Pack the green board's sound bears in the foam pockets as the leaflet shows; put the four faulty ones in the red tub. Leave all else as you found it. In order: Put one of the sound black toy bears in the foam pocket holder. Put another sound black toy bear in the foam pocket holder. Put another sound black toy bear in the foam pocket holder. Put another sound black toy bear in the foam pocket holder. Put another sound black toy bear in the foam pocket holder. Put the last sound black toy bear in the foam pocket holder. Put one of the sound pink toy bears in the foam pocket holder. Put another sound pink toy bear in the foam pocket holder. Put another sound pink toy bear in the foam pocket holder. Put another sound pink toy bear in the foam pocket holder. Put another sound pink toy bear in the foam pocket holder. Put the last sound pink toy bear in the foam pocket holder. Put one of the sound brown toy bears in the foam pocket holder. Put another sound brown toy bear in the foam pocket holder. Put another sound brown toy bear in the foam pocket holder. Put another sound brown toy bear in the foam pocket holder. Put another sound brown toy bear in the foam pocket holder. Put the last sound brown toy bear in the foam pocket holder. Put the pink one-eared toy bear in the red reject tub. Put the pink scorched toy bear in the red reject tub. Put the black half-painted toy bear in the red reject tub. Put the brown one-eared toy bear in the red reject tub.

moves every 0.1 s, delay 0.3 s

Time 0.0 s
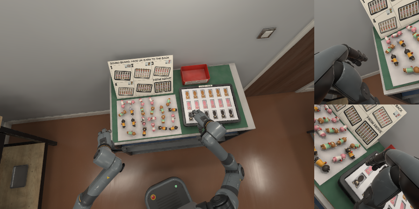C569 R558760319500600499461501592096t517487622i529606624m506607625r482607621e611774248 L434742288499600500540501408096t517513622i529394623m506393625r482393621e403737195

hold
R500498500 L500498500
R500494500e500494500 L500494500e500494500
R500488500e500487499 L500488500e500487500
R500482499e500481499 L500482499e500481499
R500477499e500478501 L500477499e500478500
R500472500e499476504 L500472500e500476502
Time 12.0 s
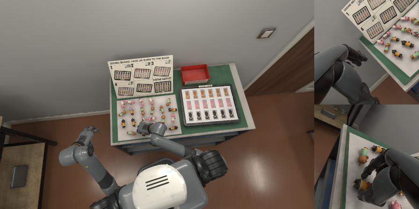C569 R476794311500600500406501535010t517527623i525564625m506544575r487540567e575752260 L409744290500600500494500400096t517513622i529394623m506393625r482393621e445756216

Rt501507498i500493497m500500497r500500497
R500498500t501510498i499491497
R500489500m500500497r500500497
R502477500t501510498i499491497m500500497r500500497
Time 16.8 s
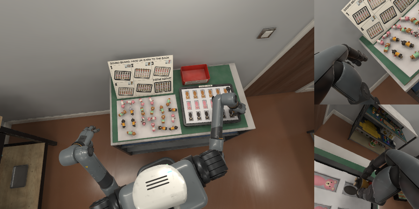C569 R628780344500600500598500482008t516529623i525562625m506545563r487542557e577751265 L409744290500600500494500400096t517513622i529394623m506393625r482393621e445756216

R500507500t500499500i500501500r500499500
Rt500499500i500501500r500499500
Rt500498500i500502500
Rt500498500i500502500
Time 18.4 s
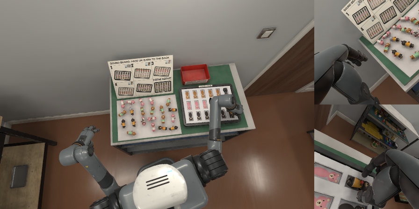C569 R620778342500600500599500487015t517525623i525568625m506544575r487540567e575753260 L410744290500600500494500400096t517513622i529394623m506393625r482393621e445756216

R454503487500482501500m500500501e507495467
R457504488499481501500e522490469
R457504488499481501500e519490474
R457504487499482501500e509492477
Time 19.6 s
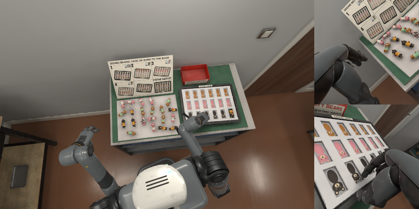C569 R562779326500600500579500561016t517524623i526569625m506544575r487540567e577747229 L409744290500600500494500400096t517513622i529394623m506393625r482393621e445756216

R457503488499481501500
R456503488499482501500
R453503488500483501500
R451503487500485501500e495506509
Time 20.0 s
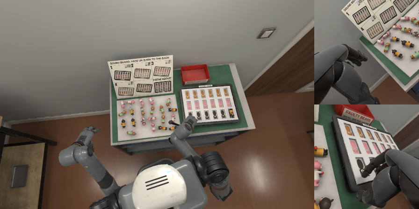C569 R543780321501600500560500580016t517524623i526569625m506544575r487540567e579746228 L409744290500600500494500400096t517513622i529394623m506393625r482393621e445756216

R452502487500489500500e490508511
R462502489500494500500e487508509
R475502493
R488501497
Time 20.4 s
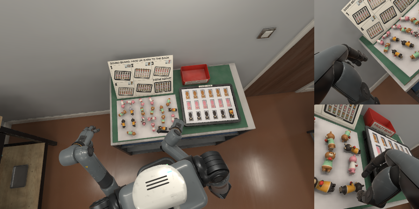C569 R523782316501600500541500591016t517524623i526569625m506544575r487540567e577748232 L409744290500600500494500400096t517513622i529394623m506393625r482393621e445756216

R497500499
hold
hold
R493505505m500500499
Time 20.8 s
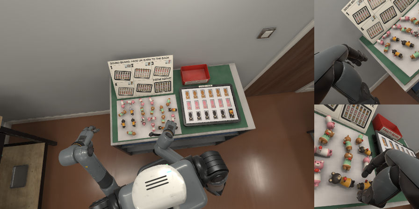C569 R516782314501600500539500592016t517524623i526569625m506544575r487540567e573750233 L409744290500600500494500400096t517513622i529394623m506393625r482393621e445756216

R487510510t500504499i500496499r500500499
R485513512t500501500i500499500r500499500e493506518
R488515509t500502500i500497500r500500499e498505517
R494517505t500505499i499495499m500500497r500500498
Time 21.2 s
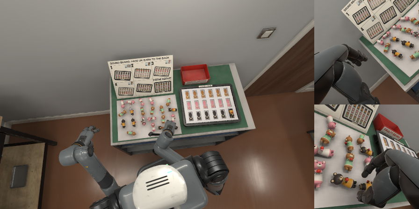C569 R513784316500600500539500592015t517524623i525568625m506544575r487540567e571751235 L409744290500600500494500400096t517513622i529394623m506393625r482393621e445756216

R498518501t500500501i500499500m500500501r500500501
R500515500t500502501i500497501m500500501r500500501
R500511499t500502501i500498501
R500506500t500505500i500496500
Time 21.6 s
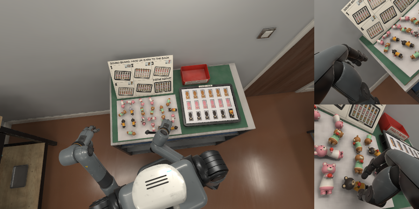C569 R510791319501600500539500592009t517528623i525564624m506544573r487540565e570752240 L409744290500600500494500400096t517513622i529394623m506393625r482393621e445756216

Rt500505500i500496500
Rt500503499i499496499
Rt501507498i499493498m500500498r500500498
R500499500t501511497i499489496m500500497r500500497
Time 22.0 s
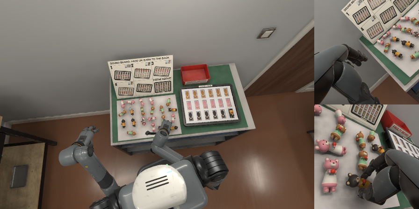C569 R510794319500600500539500592007t516529624i525562626m506544575r487540566e570752239 L409744290500600500494500400096t517513622i529394623m506393625r482393621e445756216

R500490500m500500497r500500497
R502478500500499500500t502511497i499489496m500500497r500500497
R511465503500497500500t503511497m500500497r500500497
R524459506500494500500m500500497r500500497
R540471510500486500500m500500497r500500497e539486498
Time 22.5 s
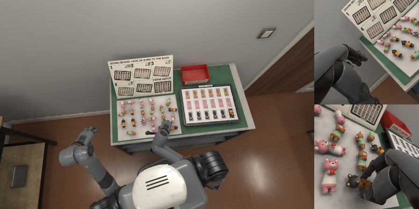C569 R510791319500600500539500592006t515530623i525561625m506544572r487540563e570752239 L409744290500600500494500400096t517513622i529394623m506393625r482393621e445756216

R551487513500479500500e558474494
R553495514500474500500m500500497r500501498e563463491
R549497513500473500500e559456491
R546498511501472500500m500500497r500501498e554450494
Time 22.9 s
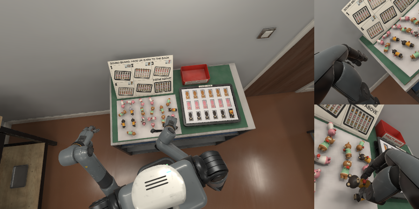C569 R522778322500600500525500597006t516530623i525561625m506544568r487540560e585746238 L409744290500600500494500400096t517513622i529394623m506393625r482393621e445756216

R545499511501472500500e550445497
R545499511500473500500
R546499512500473500500m500501499r500501499
R547500512500472500500
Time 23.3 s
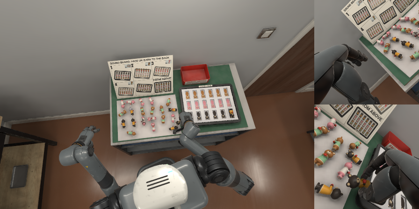C569 R544777327500600500484500599006t516530623i525561625m506544565r487541557e609725235 L409744290500600500494500400096t517513622i529394623m506393625r482393621e445756216

R545499511500473501500
R537499510500478501500
R529499509500483500500e506446532 Le500500500
R526499508500485499500e501475518 Le500500500
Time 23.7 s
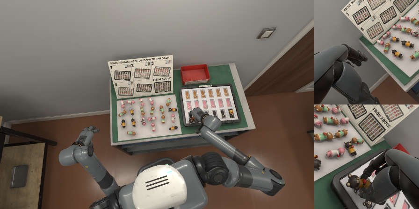C569 R564777332501600499445501584006t516530623i525561625m506545563r486542556e625694244 L410744290500600500494500400096t517513622i529394623m506393625r482393621e445756216

R530499508500484499500e500504503
R535499508500480500500e499527495
R538498510500476501500e497543495
R543499511499474500500e496540505
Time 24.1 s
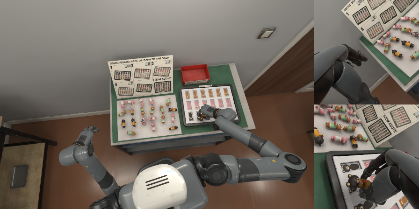C569 R577776336501600500425501566006t516530623i525561625m506545563r486542556e626681252 L409744290500600500494500400096t517513622i529394623m506393625r482393621e445756216

R548501512499474500500e496527519
R550503513499479500500
R547505512499486500500t504511497
R535508508499493500500
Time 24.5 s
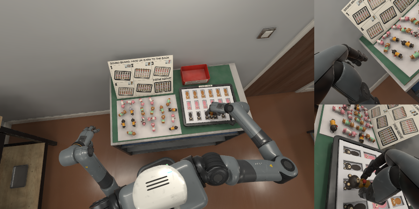C569 R595776341501600501407500537006t516530623i525561625m506545563r486542556e625696254 L410744290500600500494500400096t517513622i529394623m506393625r482393621e445756216

R521509504
R509506501
hold
hold
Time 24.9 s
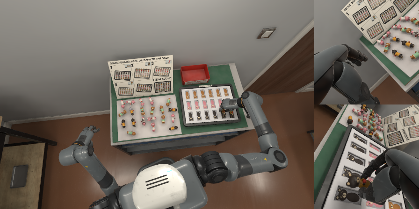C569 R612778345499600500402499520006t517530623i525561625m506545563r486542556e623701262 L409744291500600500494500400096t517513622i529394623m506393625r482393621e445756216

hold
R501507498
R502513497
R501514497
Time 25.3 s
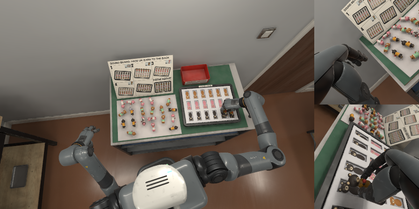C569 R613779345500600500402500520006t517530623i525561625m506545563r486542556e623701263 L409744290500600500494500400096t517513622i529394623m506393625r482393621e445756216

R500513499t502508498i499492497e498504503
R500509500t501503499i500497499e499501503
R499505500t500499500i500501500
Rt500499500i500501500
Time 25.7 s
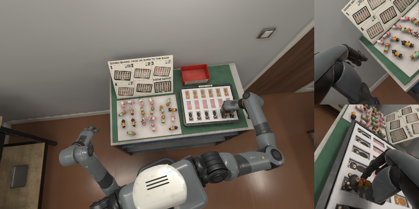C569 R614784344500600500402500520006t517530623i525561625m506545563r486542556e622704263 L409744290500600500494500400096t517513622i529394623m506393625r482393621e445756216

Rt500498500i500502500
Rt500498500i500502500
Rt500495500i500506500m500500502r500499502
Rt500494500i501507500m500499505r500499505
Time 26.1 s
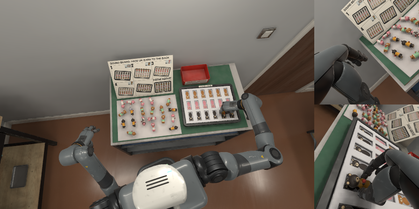C569 R613786344500600500402500520009t517529624i525563625m506545563r486542556e622704264 L409744290500600500494500400096t517513622i529394623m506393625r482393621e445756216

Rm500500506r500500506
Rm500500506r500499506
R500498500m500500506r500499505
R500489500m500499505r500499504
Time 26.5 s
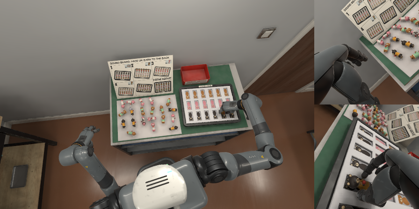C569 R613786344500600500402500520017t517523624i526569625m506544567r487541560e622704264 L409744290500600500494500400096t517513622i529394623m506393625r482393621e445756216

R496479500t500504500i500497500
R479476498t500502500i500498500
R458480496t501506499i500494499m500500499r500500499
R443489495t500503500i500497500m500500501r500500501e503489494
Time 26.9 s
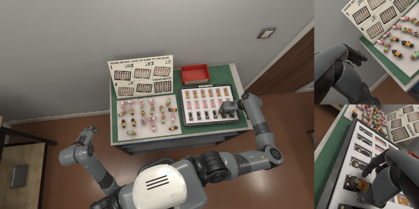C569 R613783345500600500402500520019t517522623i526571625m506544574r487540566e623702263 L409744290500600500494500400096t517513622i529394623m506393625r482393621e445756216

R436497496500499500500t500503500i500497500m500501500r500499500e502490500
R434502496500498500500t500499500i500500501m500500501r500500501e500495508
R434503495500497501500t500501500i500498500e499497513
R434503495500497501500t500500501i500500499e498496519
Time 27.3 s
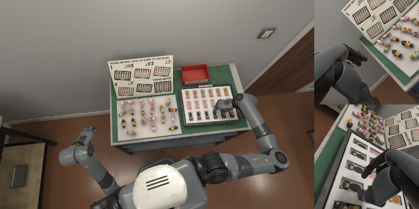C569 R595776343500600500402500520012t517527623i525566625m506544575r487540566e624697260 L409744290500600500494500400096t517513622i529394623m506393625r482393621e445756216

R433503495500497501500i500500499
R433502495500497501500i500501500
R433502495501497501500
R433502496501497501500
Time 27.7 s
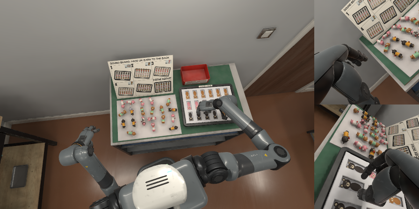C569 R566778341501600499401501516011t517527624i525565624m506544575r487540567e623695268 L409744290500600500494500400096t517513622i529394623m506393625r482393621e445756216

R434502496501497501500t500500499
R434502496500497501500
R433502496500497501500
R432503496501497500500
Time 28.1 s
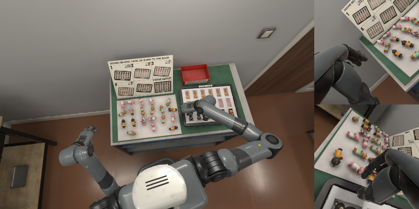C569 R538779339500600499401500511011t517527624i525566625m506544575r487540567e618702280 L409744290500600500494500400096t517513622i529394623m506393625r482393621e445756216

R433503496501497500500
R433502495501497501500
R433502495501497501500
R434502495
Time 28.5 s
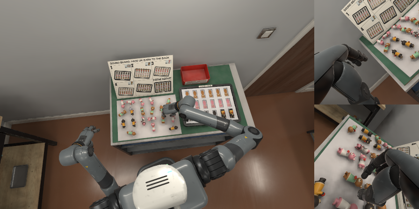C569 R509780337501600499400501507011t517527623i525566625m506544575r487540567e604719292 L409744290500600500494500400096t517513622i529394623m506393625r482393621e445756216

R435502496500498500500
R439502496500498500500
R445502496
R459502497501499501500
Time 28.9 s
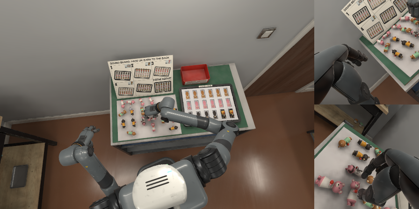C569 R481781335500600499400500503011t517527623i525566625m506544575r487540567e583732302 L409744290500600500494500400096t517513622i529394623m506393625r482393621e445756216

R474501498
R489501499
hold
hold
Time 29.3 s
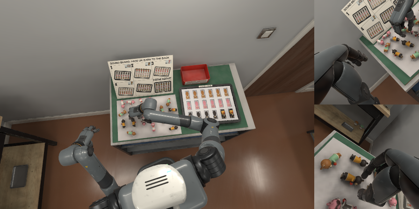C569 R460782334501600499400501501011t517527623i525566625m506544575r487540567e567735306 L409744290500600500494500400096t517513622i529394623m506393625r482393621e445756216

R500500500
R500501499
R500503495499500504500
R501506489497500509500
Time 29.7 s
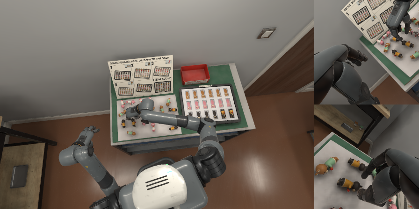C569 R458782334500600500400500501011t517527623i525566625m506544575r487540567e566735306 L409744290500600500494500400096t517513622i529394623m506393625r482393621e445756216

R501508486496501512500
R501510486497501513500
R501512491498500509500
R500514496
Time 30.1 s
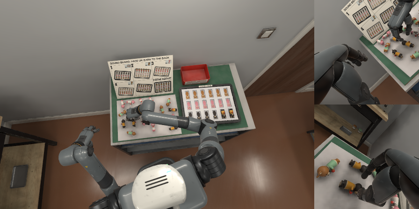C569 R458784331492600497400492501011t517527623i525566625m506544575r487540567e570738301 L409744290500600500494500400096t517513622i529394623m506393625r482393621e445756216

R498514499
R497512499
R496506499
R495500499
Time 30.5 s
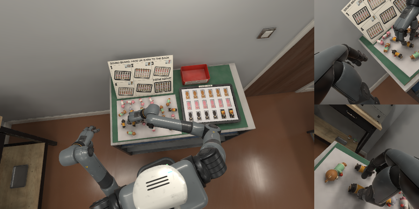C569 R457789327481598495402481502011t517527623i525566625m506544575r487540567e572740298 L409744290500600500494500400096t517513622i529394623m506393625r482393621e445756216

R494498498
R492497498
R491497498
R491498497
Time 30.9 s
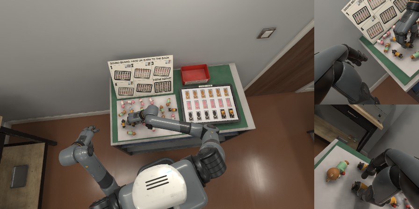C569 R456791327481598495402482502011t517527623i525566625m506544575r487540567e570741298 L409744290500600500494500400096t517513622i529394623m506393625r482393621e445756216

R491499497
R490499497
R490500497
R492499498
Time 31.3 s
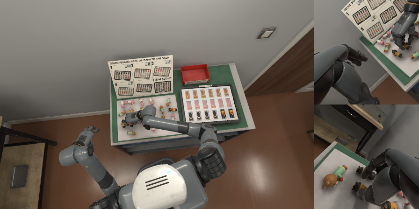C569 R452790326482598495402482502011t517527623i525566625m506544575r487540567e567742298 L409744290500600500494500400096t517513622i529394623m506393625r482393621e445756216

R494495499
R496490500t500496500i500504500
R502488505501500496500
R508489511502500492500
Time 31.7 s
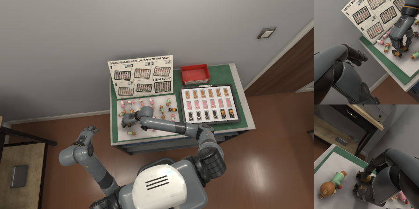C569 R448790325482598495402482502011t517527623i525566625m506544575r487540567e564742298 L409744290500600500494500400096t517513622i529394623m506393625r482393621e445756216

R511489515503500489500t500499500
R510489515503500489500
R508492512503500492500
R506495508502500495500
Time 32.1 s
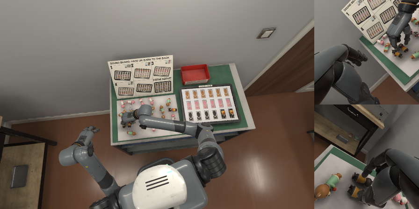C569 R450785328489599497401489502017t517523623i526569625m506544575r487540567e563739302 L409744290500600500494500400096t517513622i529394623m506393625r482393621e445756216

R503497504
R501498501500500499500
hold
R500500500
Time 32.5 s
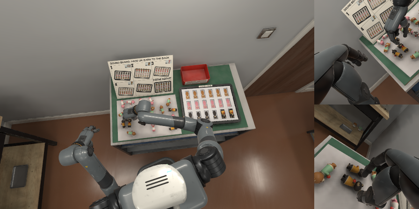C569 R453782333500600500400500502017t517523623i526569625m506544575r487540567e562737306 L409744290500600500494500400096t517513622i529394623m506393625r482393621e445756216

R499501499500501500500t500502500i500498500
R495505494500508500500t500503500i500497500m500500499r500500499
R492509488500515500500t500501500i500499500m500500499
R491513486500518500500t500502500i500498500
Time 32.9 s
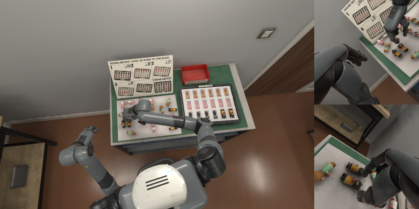C569 R454782333500600500400500502017t517523623i526569625m506544575r487540567e562737306 L409744290500600500494500400096t517513622i529394623m506393625r482393621e445756216

R492515488500516500500t500500501i500501500m500500501
R495518493500509500500m500500501r500500501
R498519498t500502500i500498500
R501517501t500506499i500496500
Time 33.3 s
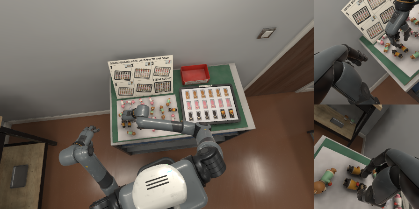C569 R450786328500600500403501523013t517526623i525567625m506544574r487540566e559743298 L409744290500600500494500400096t517513622i529394623m506393625r482393621e445756216

R501512500t500507499i500496500
R500505499t500505500i500496500
Rt500499500i500500501
Rt501503499i500496499m500500499r500500499
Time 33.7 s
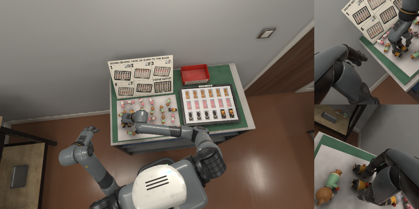C569 R450794327501600499404501528009t517529623i525565625m506544575r487540567e558745296 L409744290500600500494500400096t517513622i529394623m506393625r482393621e445756216

Rt501507498i499492497m500500497r500500497
R500499500t501510497i499491496
R500489500i499492497m500500497r500500497
R502477501500501500500t502507499i500494499m500500497r500500497
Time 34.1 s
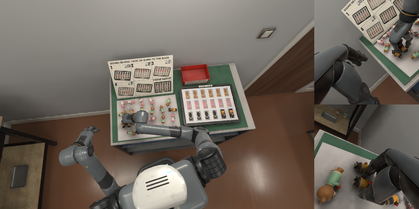C569 R450794327500600500404500527007t516530623i525563625m506544575r487540567e558745295 L409744290500600500494500400096t517513622i529394623m506393625r482393621e445756216

R513464502500503500500t502503500i500497500m500500497r500500497
R527459502500506500500i500496499m500500497r500500497
R544471504500513500500t502504499m500500497r500501498
R556487506500521500500t501506498i499494498r500501498
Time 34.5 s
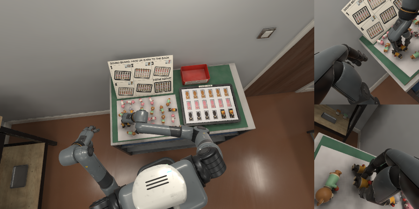C569 R450788327500600500404500528006t516531623i525563625m506544570r487540562e561744297 L409744290500600500494500400096t517513622i529394623m506393625r482393621e445756216

R555497505500526500500t501507498i499493498m500501498
R548499504500528499500t501508498i499492498m500501498r500501498
R542500504500529499500i499491497m500500497r500501498
R540500504500529499500t502509498i499490497m500500498r500501498
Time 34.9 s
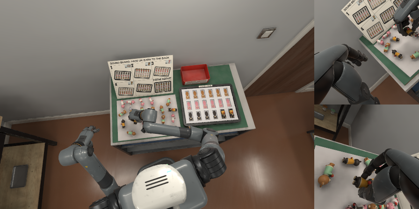C569 R470777329499600500413500550007t517531623i525563625m506544567r487541560e577744287 L409744290500600500494500400096t517513622i529394623m506393625r482393621e445756216

R539500504500529499500
R540500504500529499500i499491497
R540500504500529500500m500500499
R540500504500528500500
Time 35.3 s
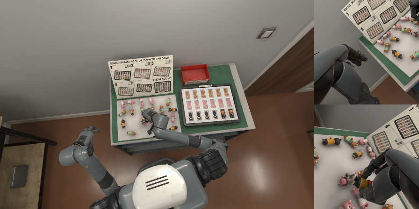C569 R488777331500600500441500581006t516531623i525562624m506545564r486542557e583747273 L409744290500600500494500400096t517513622i529394623m506393625r482393621e445756216

R540500504500528499500
R540500504500529499500
R540500504500529499500
R540500504500529499500
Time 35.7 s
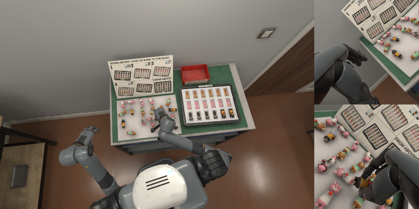C569 R505777332499600500479500598006t516531623i525562624m506545563r486543557e586748261 L409744290500600500494500400096t517513622i529394623m506393625r482393621e445756216

R540500504500529499500
R540500504499529499500
R540500504499529499500e492503490
R540500504500529499500e492503493
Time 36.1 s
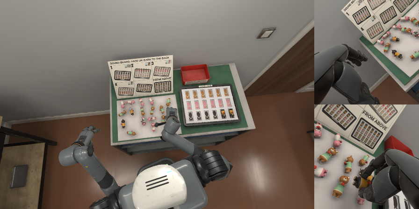C569 R521776334499600500521500598006t516531623i525562624m506545563r486543557e583749252 L409744290500600500494500400096t517513622i529394623m506393625r482393621e445756216

R540501504500529499500
R541500504500529499500
R540500504500529499500
R540500504500529499500
